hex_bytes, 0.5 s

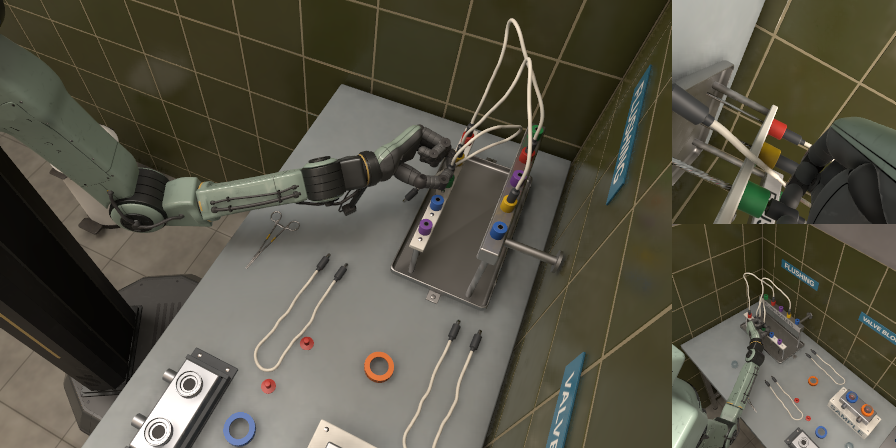R 231 757 624, 95 14 -28, 30 -10 95, 0, tips 21 43 127, 24 68 130, 8 54 76, -14 52 67. Base. Camera 1770, 0 83 55, 100 0 0

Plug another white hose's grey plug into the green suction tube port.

89479F82A800800800FFF800800800800800800800800800800800800800800803
